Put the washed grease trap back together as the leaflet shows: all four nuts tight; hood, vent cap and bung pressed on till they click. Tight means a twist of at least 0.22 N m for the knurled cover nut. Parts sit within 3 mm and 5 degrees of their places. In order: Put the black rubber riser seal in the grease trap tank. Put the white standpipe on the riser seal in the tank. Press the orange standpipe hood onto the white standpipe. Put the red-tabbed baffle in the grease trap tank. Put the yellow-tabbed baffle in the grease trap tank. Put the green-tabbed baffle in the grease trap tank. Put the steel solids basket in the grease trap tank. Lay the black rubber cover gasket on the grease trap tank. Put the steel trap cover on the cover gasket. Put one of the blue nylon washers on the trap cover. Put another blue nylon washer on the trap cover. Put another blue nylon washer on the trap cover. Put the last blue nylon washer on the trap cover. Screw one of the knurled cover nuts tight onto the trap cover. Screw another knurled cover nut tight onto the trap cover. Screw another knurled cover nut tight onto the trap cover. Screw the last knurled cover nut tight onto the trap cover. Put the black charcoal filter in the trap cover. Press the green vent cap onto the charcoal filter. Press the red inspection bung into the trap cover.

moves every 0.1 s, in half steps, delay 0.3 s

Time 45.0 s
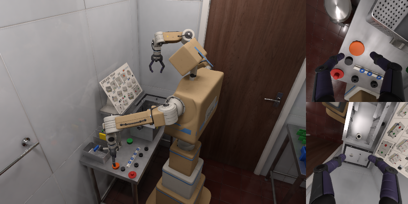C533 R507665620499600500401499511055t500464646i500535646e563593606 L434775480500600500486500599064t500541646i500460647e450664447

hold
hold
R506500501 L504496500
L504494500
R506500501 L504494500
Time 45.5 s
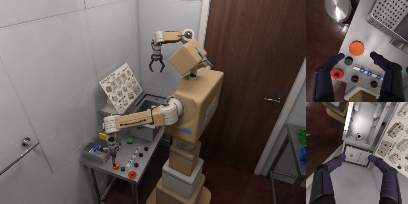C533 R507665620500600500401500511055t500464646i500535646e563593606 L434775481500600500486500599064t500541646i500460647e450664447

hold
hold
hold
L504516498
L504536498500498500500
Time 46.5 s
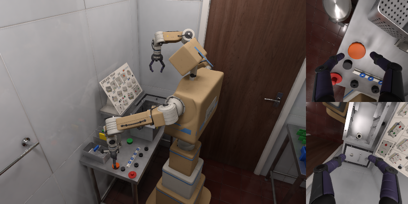C533 R508665620500600500401500511055t500464646i500535646e564593607 L434785480501600499485501599064t500541646i500460647e452671450

hold
hold
hold
Lt500495500i500505500
hold
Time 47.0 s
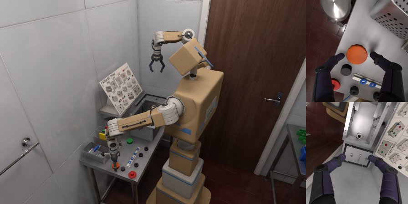C533 R508665620500600500401500511055t500464646i500535646e564593607 L434788480500600500486500599064t500541646i500460647e453674451

Lt500495500i500505500
Lt500495500i500505500
Lt500495500i500505500
Lt500495500i500505500
Lt500495500i500505500
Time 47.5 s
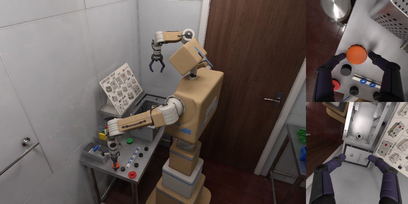C533 R508665620500600500401500511055t500464646i500535646e564593607 L434788481500600500486500599053t500535646i500465647e453674451

Lt500492498i500512497
Lt500484495i500524493
Lt500477492i500534487
Li500533488
Lt500478493i500534488
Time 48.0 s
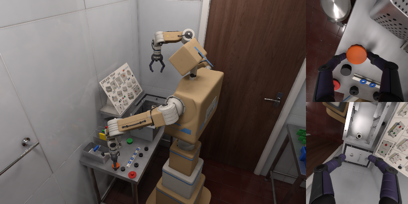C533 R508665620500600500401500511055t500464646i500535646e564593607 L434788480500600500485500599046t500531646i500469647e453674451

L502494498t500478493
L502492500
L502478500
L504456502
L512438519
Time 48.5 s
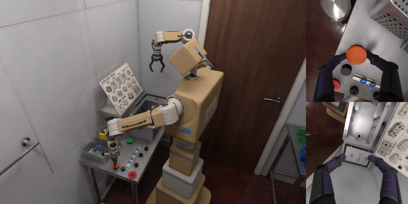C533 R508665620500600500401500511055t500464646i500535646e564593607 L434787480500600500486500599045t500530646i500469646e453673451

L526432545
L538432568
L543442578
L547446583
L547448581
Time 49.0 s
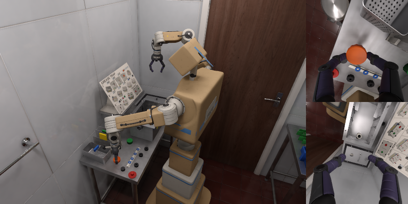C533 R508665620500600500401500512055t500464646i500535646e564593607 L439773489499600501486499599045t500530646i500469646e450664451

L545444580
L545440580
L543440574
L543436574
L541436574
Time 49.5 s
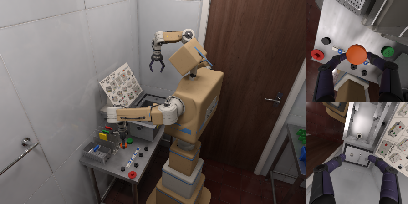C533 R508666620500600500401500511055t500464646i500535646e564593607 L450759510499600500485499599045t500530646i500469646e451658466

L543438574
L543438576e533464575
L545440578e541452580
L543444576e547458575
L542446572e550468567
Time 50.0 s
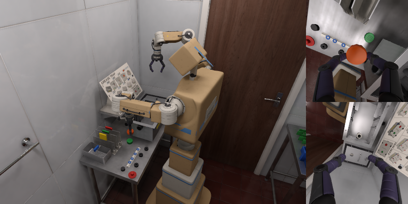C533 R508666620500600500401500511055t500464646i500535646e564593607 L460743531500600500485500599045t500530646i500469646e457650483

L536454562
L526468543
L514478525
L505490507
hold
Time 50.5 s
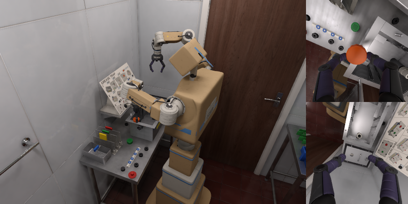C533 R508666621500600500401500511055t500464646i500535646e564594606 L470731549500600500485500599045t500530646i500469646e468642498

hold
hold
hold
hold
L501498494
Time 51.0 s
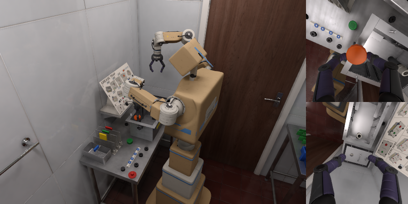C533 R508666621500600500401500511055t500464646i500535646e563594606 L471731550500600500485500599045t500530646i500469646e470641499

hold
L501498494
hold
hold
B500499499
